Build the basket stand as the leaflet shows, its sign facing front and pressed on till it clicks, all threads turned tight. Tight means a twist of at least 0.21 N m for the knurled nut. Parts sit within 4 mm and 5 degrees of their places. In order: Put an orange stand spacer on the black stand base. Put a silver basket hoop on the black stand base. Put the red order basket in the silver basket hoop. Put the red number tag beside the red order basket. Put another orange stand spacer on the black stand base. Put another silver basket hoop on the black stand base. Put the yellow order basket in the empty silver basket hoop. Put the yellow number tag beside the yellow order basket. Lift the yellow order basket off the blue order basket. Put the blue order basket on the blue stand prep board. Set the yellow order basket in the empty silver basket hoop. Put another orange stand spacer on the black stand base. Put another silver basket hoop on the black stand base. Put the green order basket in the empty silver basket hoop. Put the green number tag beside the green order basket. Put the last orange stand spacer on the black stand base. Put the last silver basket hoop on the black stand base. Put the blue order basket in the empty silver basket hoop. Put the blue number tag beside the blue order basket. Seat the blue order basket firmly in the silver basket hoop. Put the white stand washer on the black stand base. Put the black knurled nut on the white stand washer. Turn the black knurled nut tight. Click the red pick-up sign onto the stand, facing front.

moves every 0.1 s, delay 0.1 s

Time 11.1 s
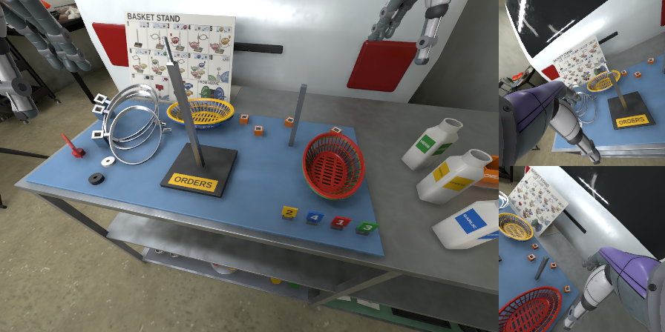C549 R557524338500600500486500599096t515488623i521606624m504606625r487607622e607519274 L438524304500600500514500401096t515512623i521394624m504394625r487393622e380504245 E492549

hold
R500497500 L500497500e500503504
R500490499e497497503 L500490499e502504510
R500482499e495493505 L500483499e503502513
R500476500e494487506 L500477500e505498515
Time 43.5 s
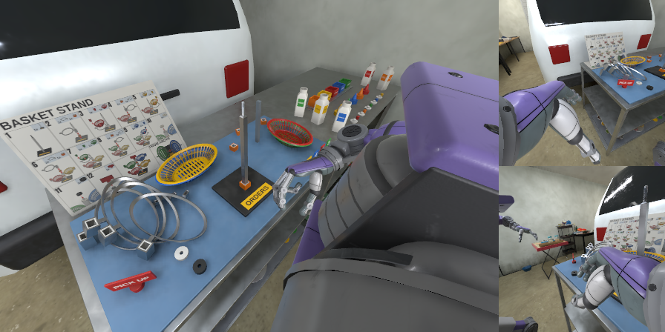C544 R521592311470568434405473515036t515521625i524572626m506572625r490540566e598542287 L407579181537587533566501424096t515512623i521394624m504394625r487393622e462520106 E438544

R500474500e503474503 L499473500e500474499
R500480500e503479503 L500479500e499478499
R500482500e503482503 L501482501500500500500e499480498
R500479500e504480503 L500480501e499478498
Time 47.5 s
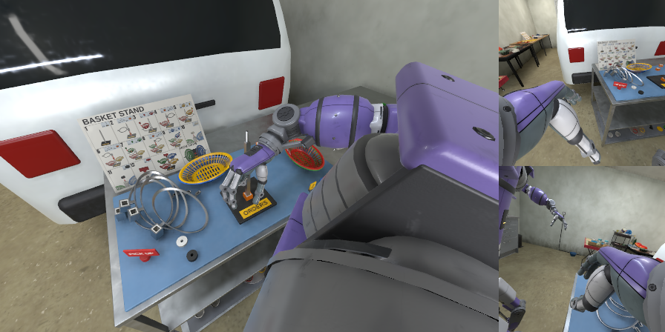C544 R491592315488587452414467462048t515515625i524578626m506578625r490540566e581541317 L398583186537587533566500425096t515512623i521394624m504394625r487393622e451519110 E438544

R477494499512486504500
R476494498511486504500
R476495498511486503500
R477496499511485503500
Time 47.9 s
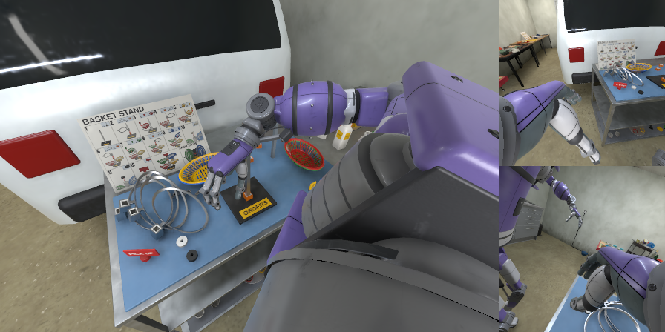C544 R481590315493594466427472438048t515515625i524578626m506578625r490540566e571538328 L398583186537587533566500425096t515512623i521394624m504394625r487393622e451519110 E438544

R478498500510485503500
R478500500509485503500
R479502499509485503500
R480505499508484502500
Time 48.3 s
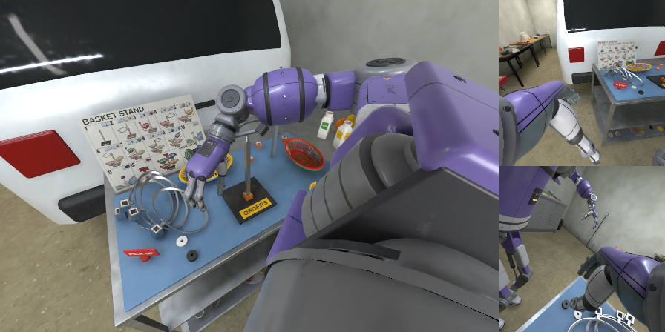C544 R471589316495598479444480419048t515515625i524578626m506578625r490540566e557534337 L398583186537587533566500425096t515512623i521394624m504394625r487393622e451519110 E438544

R480507500508483501500
R480509501507483500500
R481510501507483499500e459487510
R481511500506483499500e458488507
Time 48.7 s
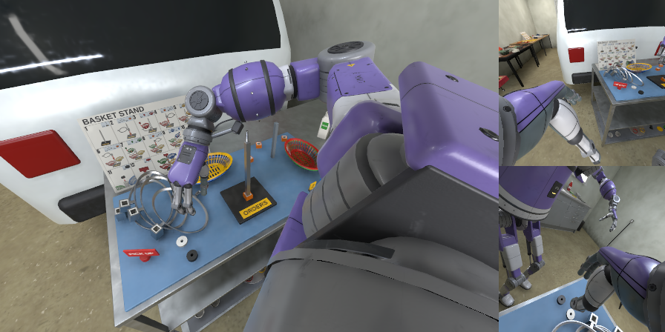C544 R463593316498599489467489406048t515515625i524578626m506578625r490540566e541529344 L398583186537587533566500425096t515512623i521394624m504394625r487393622e451519110 E438544

R481512500506483499500e458491505
R481514500506482499500
R482513501506483499500
R482510501506483500500
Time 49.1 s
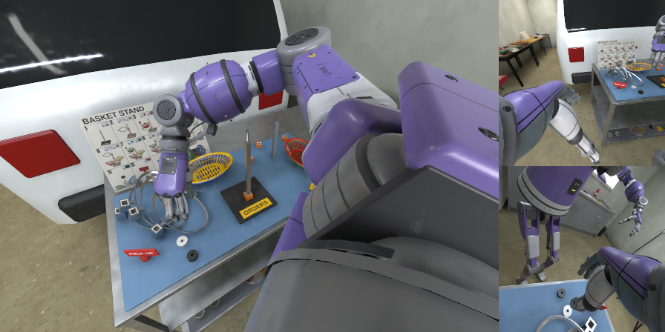C544 R455598317502600498493498400048t515515625i524578626m506578625r490540566e522525346 L399583186537587533566500425096t515512623i521394624m504394625r487393622e451519110 E438544

R483513501506482499500
R482513500507482499500
R481513500507483499500
R482512500506483499500e464499490
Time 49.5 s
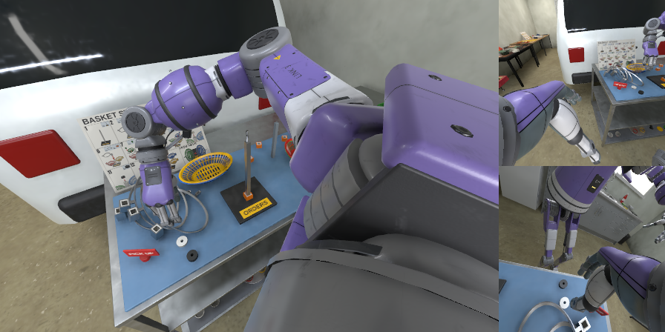C544 R447604317502600508520507402048t515515625i524578626m506578625r490540566e505525344 L398583186537587533566500425096t515512623i521394624m504394625r487393622e451519109 E438544

R483512501506483499500e465499488
R483512501506482499500
R482513500506482499500
R482513500506482499500
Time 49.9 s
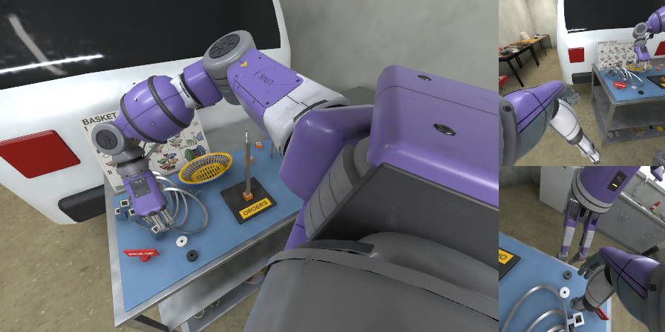C544 R439609318501599517546514412048t515515625i524578626m506578625r490540566e490526340 L398583186537587533566500425096t515512623i521394624m504394625r487393622e451519110 E438544

R482513501507482499500
R483513501507483499500
R483513501506483500500e475504483
R483513501506482500500
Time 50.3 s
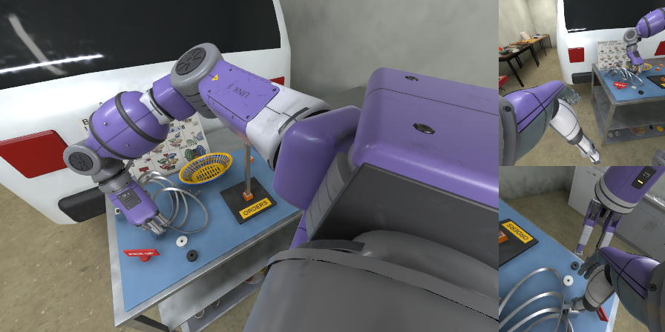C544 R432615319498597525565520427048t515515625i524578626m506578625r490540566e477529333 L398583186537587533566500425096t515512623i521394624m504394625r487393622e451519110 E438544

R483514501506483499500
R487519500505488499500
R491523500503494500500
R496516500501497500500
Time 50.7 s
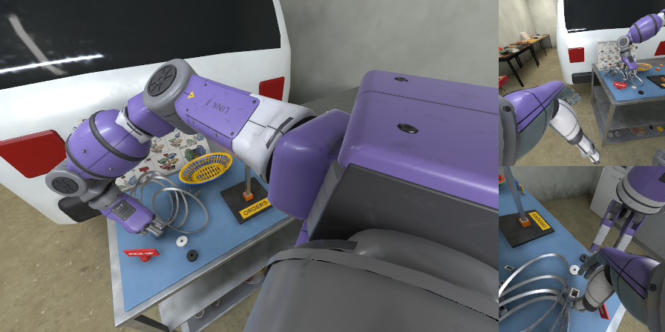C544 R425621320492595531581524446048t515515625i524578626m506578625r490540566e467533325 L398583186537587533566500425096t515512623i521394624m504394625r487393622e451519110 E438544

hold
hold
R500500500
R500501501
R499505501
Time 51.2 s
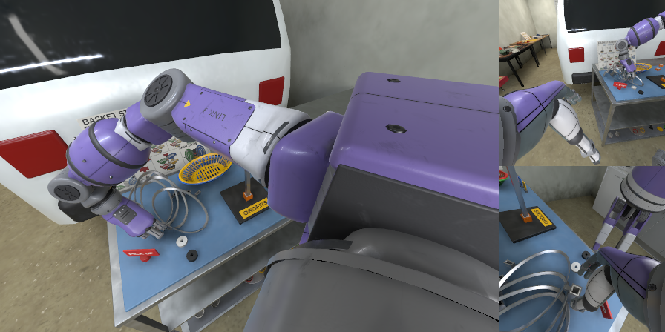C544 R424625320492595532582525448048t515515625i524578626m506578625r490540566e466536323 L398583186537587533566500425096t515512623i521394624m504394625r487393622e451519110 E438544

R499509501500501500500
R499515501e499515497
R498519501
R498518500
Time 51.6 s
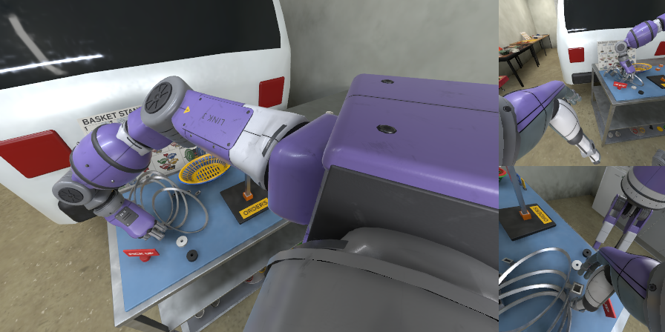C544 R423629320492595532582524448048t515515625i524578626m506578625r490540566e465540322 L398583186537587533566500425096t515512623i521394624m504394625r487393622e451519110 E438544

R498514500
R498510500
R499506500
hold
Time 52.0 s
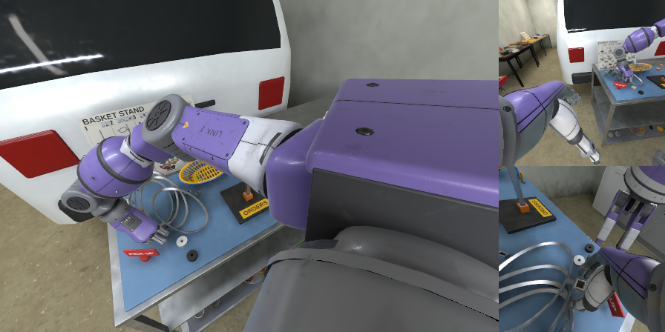C544 R423636320492595532582524448048t515515625i524578626m506578625r490540566e464545320 L398583186537587533566500425096t515512623i521394624m504394625r487393622e451519110 E438544

R500501500
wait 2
Rt500505500i500497500m500497500
Rt500507500i500494500m500495500
hold
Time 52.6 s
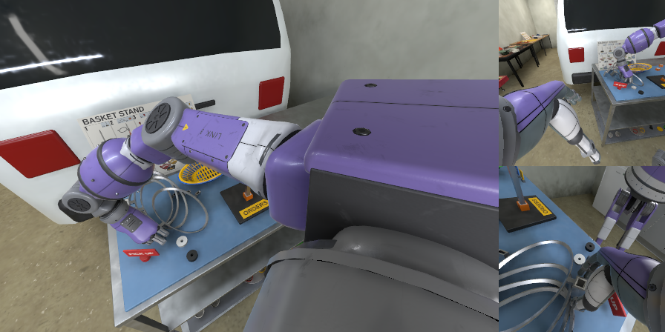C544 R423636320492595532582525448045t515517625i524577626m506577625r490540566e464546320 L398583186537587533566500425096t515512623i521394624m504394625r487393622e451519110 E438544

Rt500505500i500494500m500495500
Rt500504500i500494500m500495500
Rt500504500i500494500m500495500
Rt500504500i500494500m500495500
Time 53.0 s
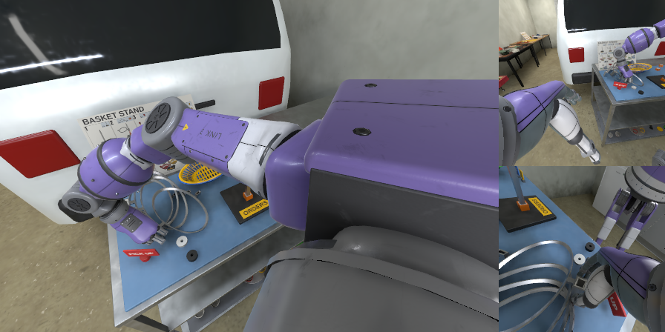C544 R423636320492595532582525448031t515524625i524569626m506571625r490540566e464546320 L398583186537587533566500425096t515512623i521394624m504394625r487393622e451519110 E438544

Rt500505500i500494500m500495500
Rt500505500i500494500m500495500
Rt500500499i500499499m500495500
Rt500506499i499496499m500499500
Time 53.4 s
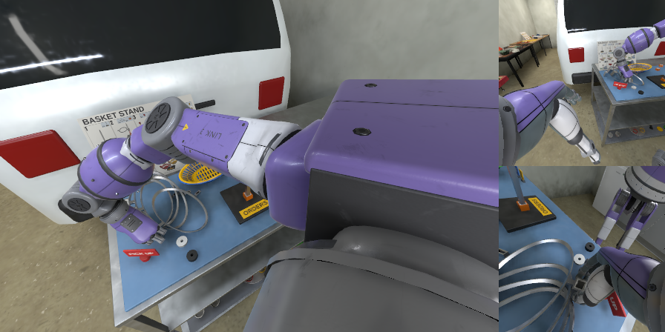C544 R423636320492595532582525448024t515526625i524565626m506566625r490540566e464546320 L398583186537587533566500425096t515512623i521394624m504394625r487393622e451519110 E438544

Rt501515496i499492498m500496498r500500498
Rt502524493i498488497m500492496r500500497
Rt502525492i498486496m500490496
R500499500m499489496r500500497
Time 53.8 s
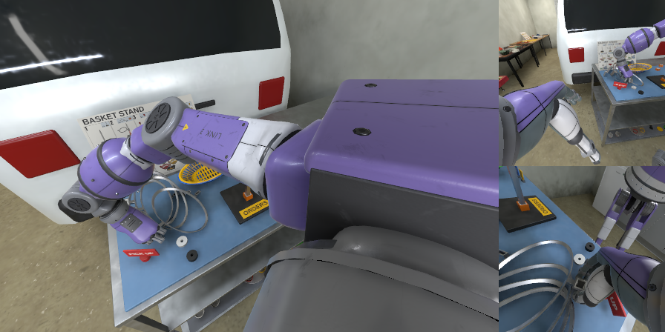C544 R423636320492595532581525448022t515528624i524565626m506565625r490540564e464546320 L398583186537587533566500425096t515512623i521394624m504394625r487393622e451519110 E438544

R500496500r500500497
R500491500t503524492i498486495
R500484500m500490496r500500497
R500478500
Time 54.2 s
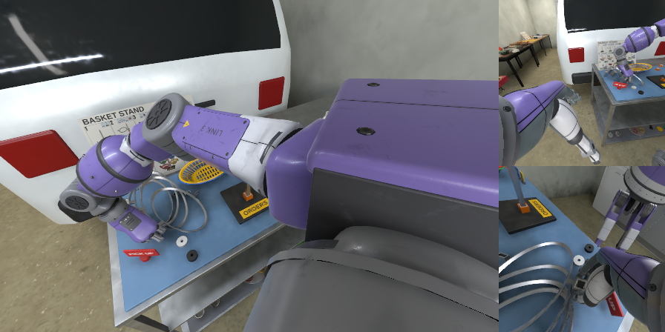C544 R423634320492595532582525448021t515528624i524564626m506565625r490540561e465545320 L398583186537587533566500425096t515512623i521394624m504394625r487393622e451519110 E438544

R500476500r500501497
R500477500
R500482500e501486503
R500488500r500501499
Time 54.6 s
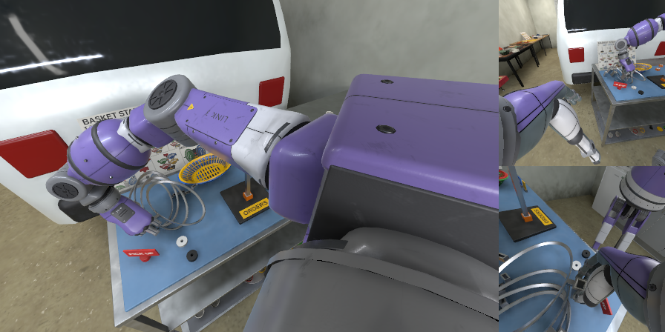C544 R423624320492595532581525448021t515528624i524564626m506565625r490541557e466539324 L398583186537587533566500425096t515512623i521394624m504394625r487393622e451519110 E438544

R500494500
hold
R500499500r500501499
hold
R500499500500501499500
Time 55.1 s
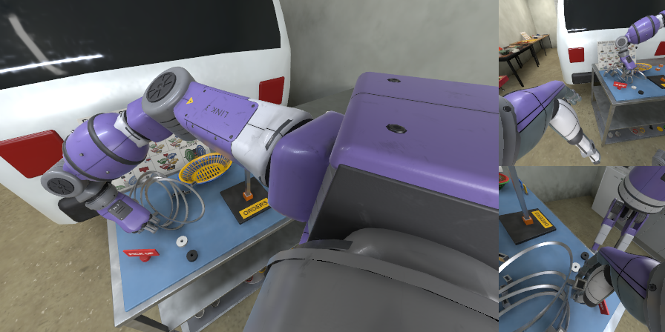C544 R423621320492595532582525448021t515528624i524564626m507565625r490542556e467536324 L398583186537587533566500425096t515512623i521394624m504394625r487393622e451519110 E438544

R502496500500504499500
R505491500499508500500
R508485501498513500500
R511481501498517499500
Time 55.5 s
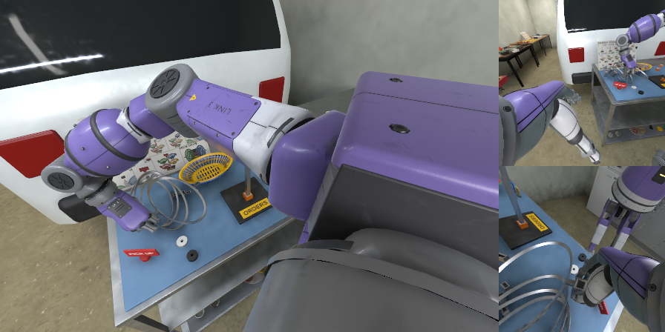C544 R424619320495595531577523440021t515528624i524564626m507565625r490543556e468535325 L398583186537587533566500425096t515512623i521394624m504394625r487393622e451519110 E438544

R512480501498519498500
R512479501497519498500
R511479501497519499500e517487513
R512479501497519499500
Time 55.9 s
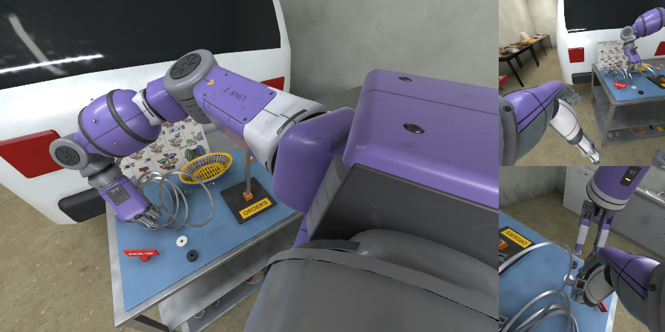C544 R430610320505596528558520421021t515528624i524564626m507565625r490543556e475531331 L398583186537587533566500425096t515512623i521394624m504394625r487393622e451519110 E438544

R512479501497519499500
R512479501497518499500
R512480501497519498500
R511479502497519498500
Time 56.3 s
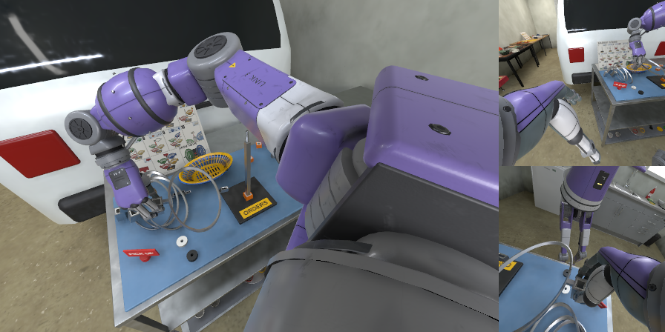C544 R436600321513597521533516407021t515528624i524564626m507565625r490543556e484526337 L398583186537587533566500425096t515512623i521394624m504394625r487393622e451519110 E438544

R512480502497518498500e523489509
R512480501498518499500
R512479501498519499500
R512479502497519499500
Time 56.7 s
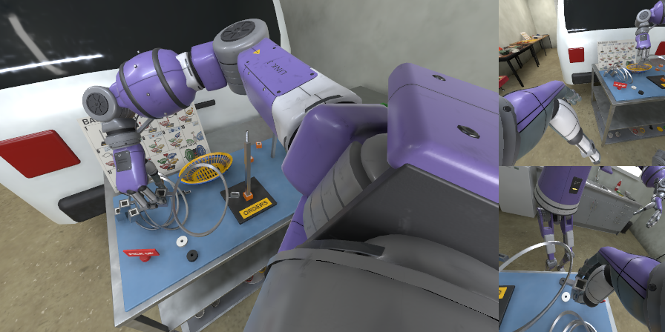C544 R441591321520597513505512401021t515528624i524564626m507565625r490543556e494522341 L398583186537587533566500425096t515512623i521394624m504394625r487393622e451519110 E438544

R512480502497518498500
R512479502497519498500
R512479501497519499500e530494505
R513479501497519499500e531492503
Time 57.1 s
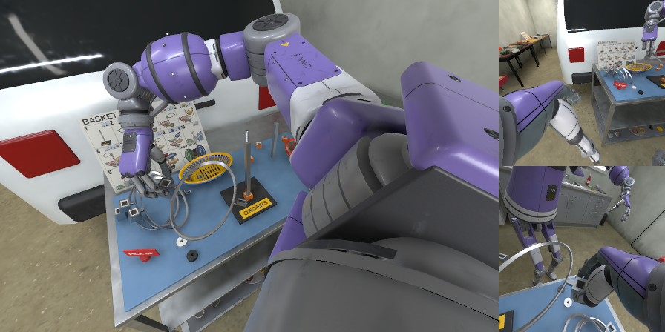C544 R446582321524597502477508403021t515528624i524564626m507565625r490543556e506520344 L398583186537587533566500425096t515512623i521394624m504394625r487393622e451519109 E438544

R513480502497518499500t504524492
R513479502497518499500
R513481501497519498500
R513479502497519498500
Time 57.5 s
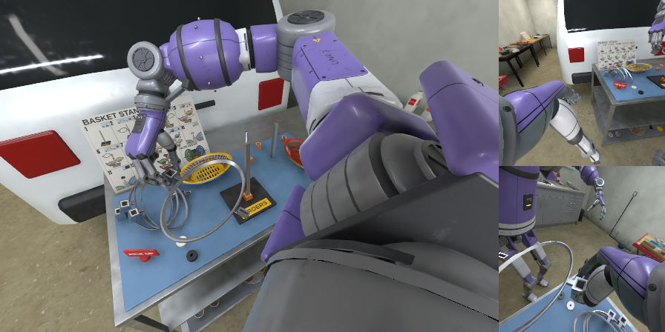C544 R452574321524597491450505413021t515528624i524564626m507564625r490543556e520518345 L398584186538587533566500425096t515512623i521394624m504394625r487393622e451519110 E438544

R513480502497518499500
R512480501497518499500
R513479501497519499500
R514479502497519498500
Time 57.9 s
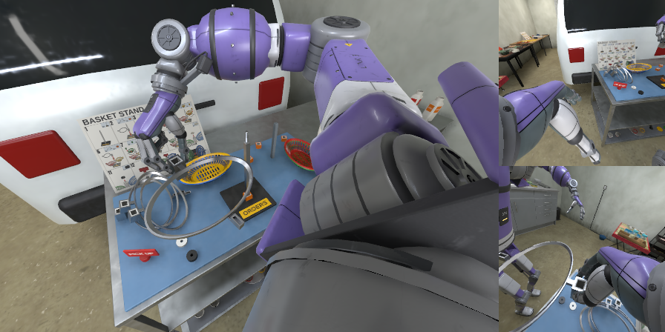C544 R457565321522596481428502431021t515528624i524564626m507564625r490543556e533520345 L398584186537587533566500425096t515512623i521394624m504394625r487393622e451519110 E438544

R514480502497518498500
R513480502497518499500
R513479501497519499500
R513479501497518499500
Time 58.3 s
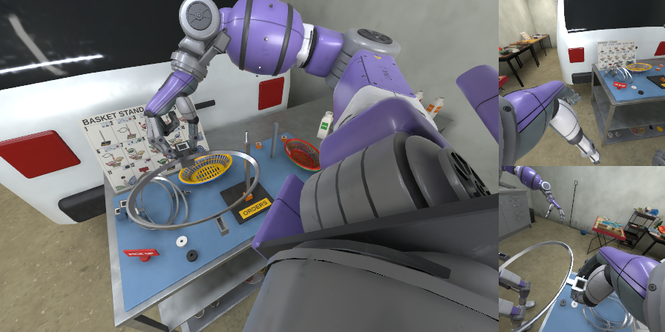C544 R462557322517594472413501451021t515528624i524564626m507564625r490543556e546524342 L398584186537587533566500425096t515512623i521394624m504394625r487393622e451519110 E438544

R513481502497518499500
R514483503498518498500
R514486506498518498500
R514489508498519499500
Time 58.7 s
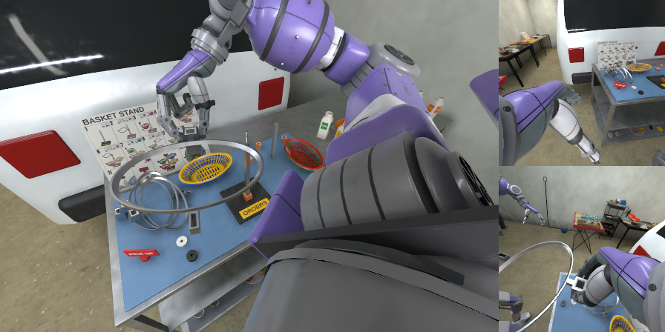C544 R469548323509593464402502480021t515528624i524564626m507564625r490543556e555530339 L398584186537587533566500425096t515512623i521394624m504394625r487393622e451519110 E438544

R514493511498519500500
R514496513499518500500
R514499516499518499500
R514502518499518499500
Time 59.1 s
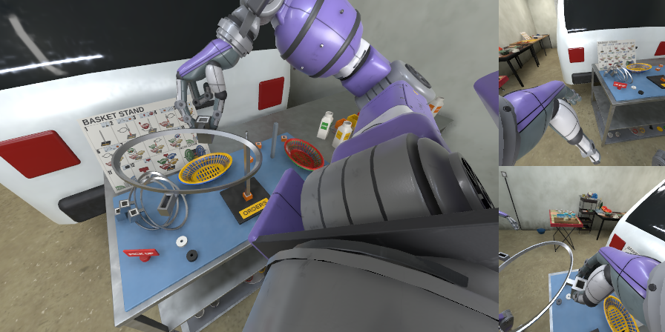C544 R474545328498592461400502509021t515528624i524564626m507564625r490543556e562536334 L398584186537587533566500425096t515512623i521394624m504394625r487393622e451519110 E438544

R515505520500519500500
R515506520500519500500
R515506521500519499500
R515507521500518499500
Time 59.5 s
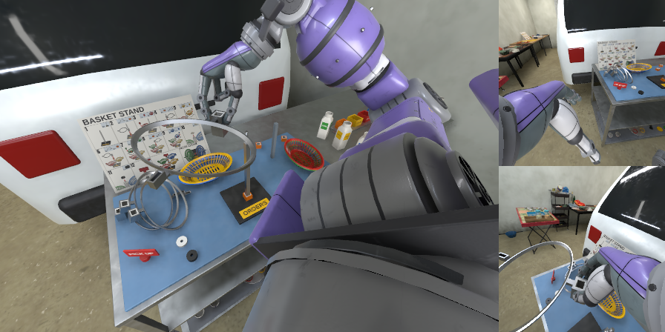C544 R481547337487592463407503538021t515528624i524564626m507564625r490543556e569542329 L398584186537587533566500425096t515512623i521394624m504394625r487393622e451519110 E438544

R514507521500518500500
R514507521500519500500e509512489
R515506521500519500500
R515506520500519500500
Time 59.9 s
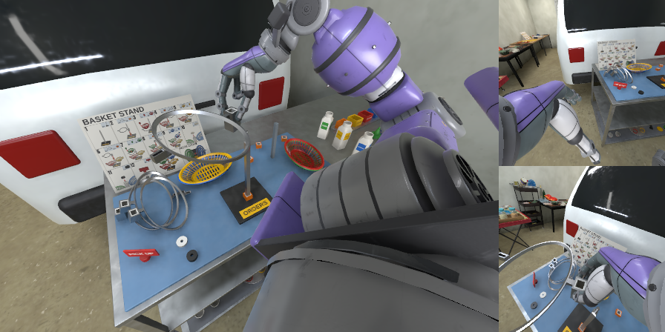C544 R487550346478592467422503562021t515528624i524564626m507564625r490543556e574545323 L398583186538587533566500425096t515512623i521394624m504394625r487393622e451519110 E438544

R514506520500519500500
R514508520500518499500
R512511517500516499500
R509514513500512500500e507507490
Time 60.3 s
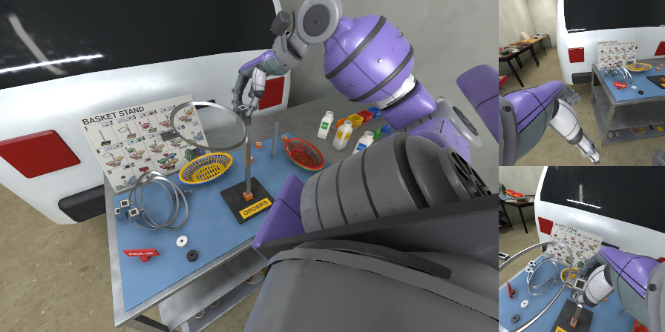C544 R493553355470592474442504581021t515528624i524564626m507564625r490543556e578548319 L398583186537587533566500425096t515512623i521394624m504394625r487393622e451519110 E438544

R505510507500506500500e502507495
hold
hold
R500499499501500500500
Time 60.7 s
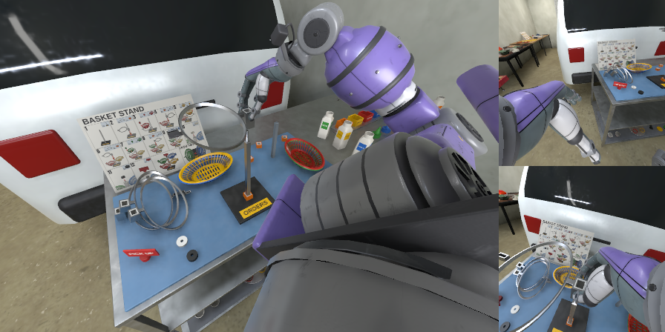C544 R495556358468592477449504586021t515528624i524564626m507564625r490543556e580549316 L398583186537587533566500425096t515512623i521394624m504394625r487393622e451519109 E438544

hold
R500500500
R500501500
R499504500
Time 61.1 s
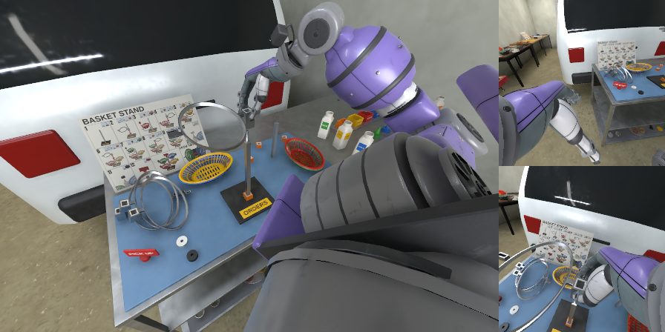C544 R495556358468592478449503586021t515528624i524564626m507564625r490543556e580550316 L398583186537587533566500425096t515512623i521394624m504394625r487393622e451519110 E438544

R499509500499499501500
R500516500
R500522500
R500522500
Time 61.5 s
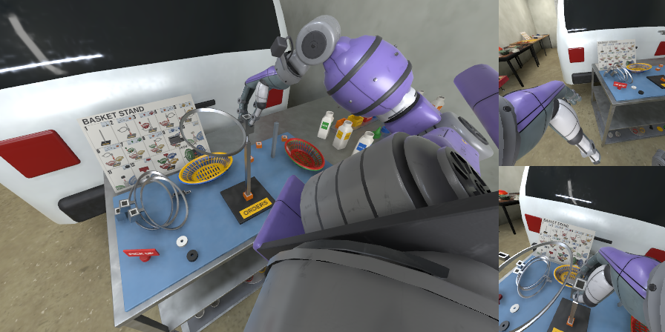C544 R494562357468592477448503585021t515528624i524564626m507564625r490543556e581550314 L398583186537587533566500425096t515512623i521394624m504394625r487393622e451519110 E438544

R500520500e502508493
R500518500
R500519500
R500526500
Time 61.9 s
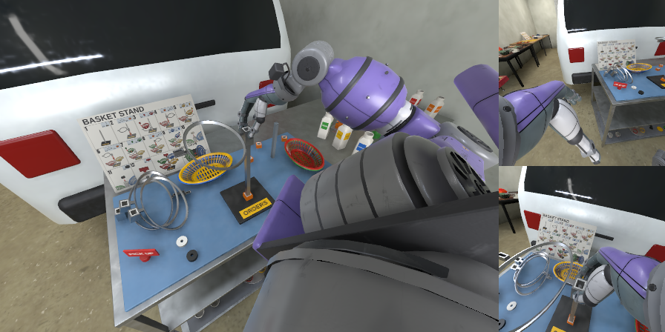C544 R494571358468592477448504585021t515528624i524564626m507564625r490543556e582553311 L398583186537587533566500425096t515512623i521394624m504394625r487393622e451519110 E438544

R500535500e505507489
R500541500e504511488
R500543500e502510490
R501546500e501510491
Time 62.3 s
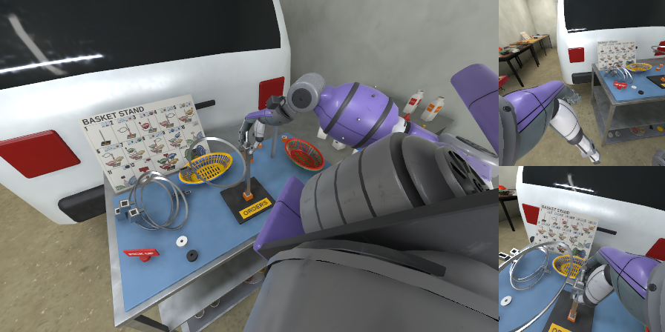C544 R494587357468592476448504585021t515528625i524564626m507564625r490543556e584556307 L398583186537587533566500425096t515512623i521394624m504394625r487393622e451519110 E438544

R501546500e500510492
R500545500e498510495
R500544501e499502500
R500547500e498499504
